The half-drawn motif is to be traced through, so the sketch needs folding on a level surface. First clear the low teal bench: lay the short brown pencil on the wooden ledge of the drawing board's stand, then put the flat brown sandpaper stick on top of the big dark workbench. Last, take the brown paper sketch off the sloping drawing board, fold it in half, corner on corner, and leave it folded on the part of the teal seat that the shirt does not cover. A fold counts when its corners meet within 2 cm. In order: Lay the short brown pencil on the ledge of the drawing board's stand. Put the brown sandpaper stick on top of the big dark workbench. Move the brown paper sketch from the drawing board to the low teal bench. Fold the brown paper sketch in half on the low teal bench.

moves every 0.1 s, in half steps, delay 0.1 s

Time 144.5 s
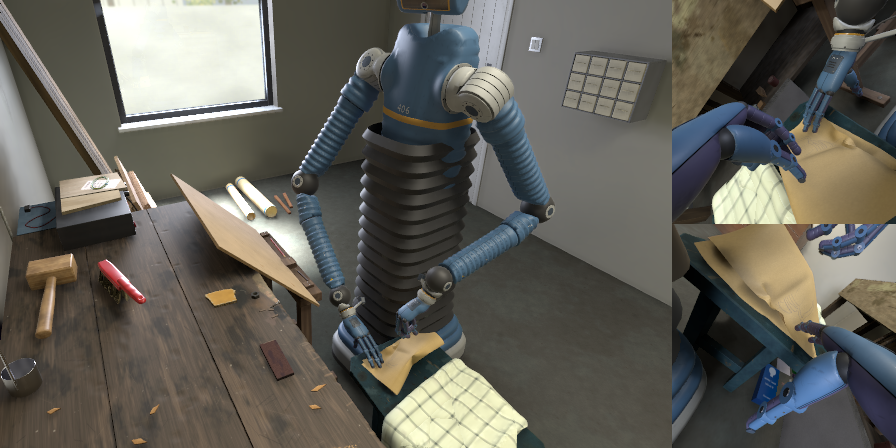C529 R526812556515597483550478416116t516480641i526653619m504672618r484657618e465680661 L563768536503600500590497543016t510489644i523459640m506457641r491465559e681676606

L512490489499476506500e497494530
L507494493498484504500e497496520
L505496496498492501500e497498510
hold
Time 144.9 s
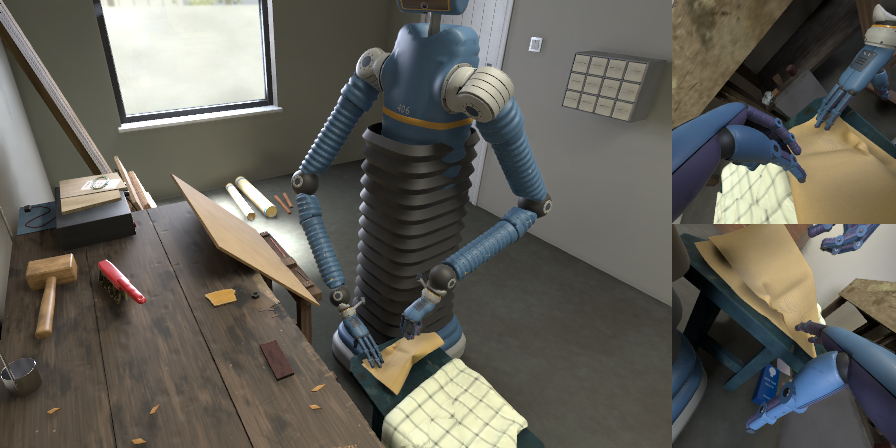C529 R526812556515597483550478416116t516480641i526653619m504672618r484657618e465680661 L565766533499600500581501559016t510489644i523459640m506457641r491465559e680675612

L500498500
hold
hold
hold
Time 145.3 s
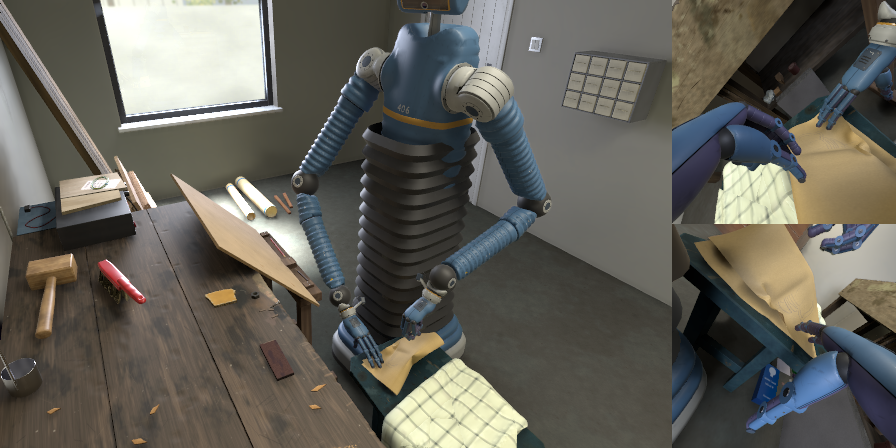C529 R526812556515597483550478416116t516480641i526653619m504672618r484657618e465680661 L565766533499600500580501560016t510489644i523459640m506457641r491465559e680675612

hold
L498496501
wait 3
Lt500503500i501495502m500499500
Lt500517497i505471505m501484503r500502506
Lt502532493i508441501m501452503r499499532
Lt504544486i501422487m501431495r497467563
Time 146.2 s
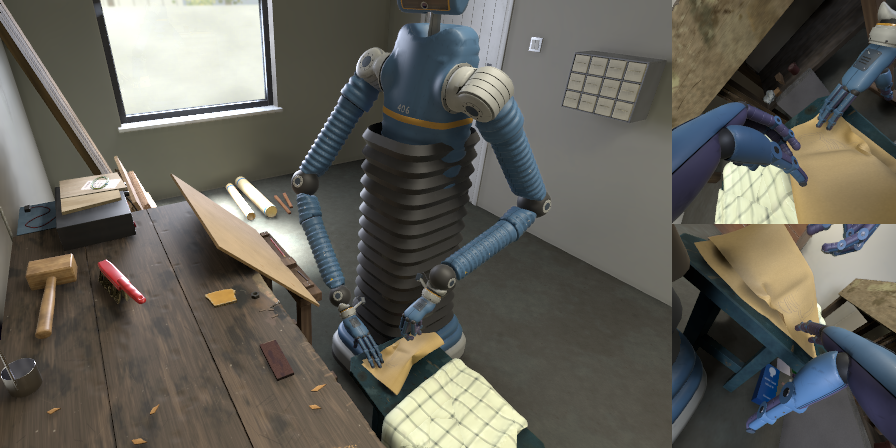C529 R526812556515597483550478416116t516480641i526653619m504672618r484657618e465680661 L565766533499600500580501559038t511498643i526442645m507448643r491466563e680675612

Lt505541483i497441483m499432484r497410557
Li496465484r498408530
Lt501517490i496485491r502438500
Lm500490494r502480494
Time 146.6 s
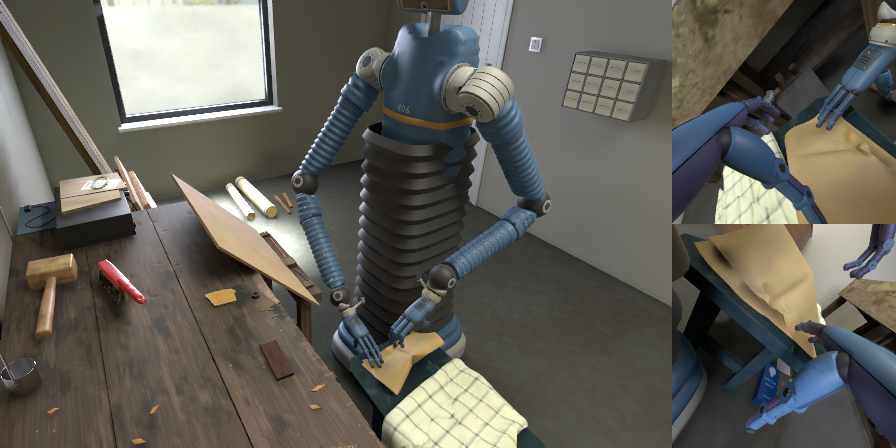C529 R526812556515597483550478416116t516480641i526653619m504672618r484657618e465680661 L565766533499600500580501559116t516542627i526370628m506372629r488381627e680675612

Lr501488495
hold
hold
Lr500499499
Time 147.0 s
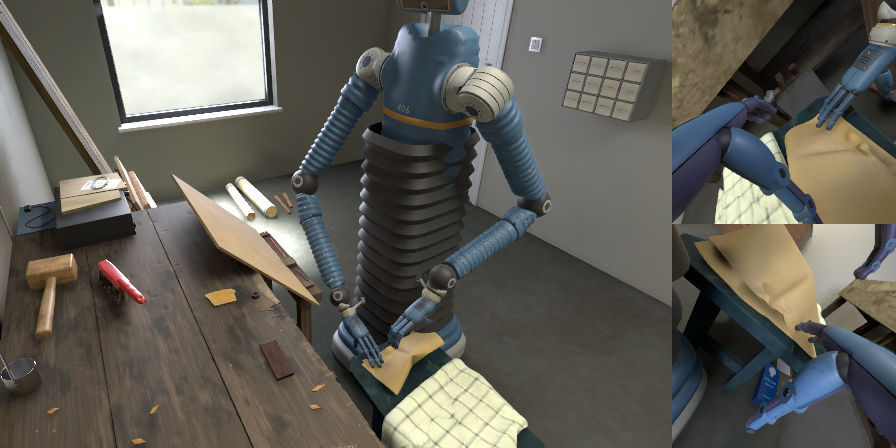C529 R526812556515597483550478416116t516480641i526653619m504672618r484657618e465680661 L565766533499600500580501559116t515549622i523365625m506365625r490365621e680675612

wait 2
L506508484e514500465
L513518466e527500434
L520526456e524500431
L520530459e514502448
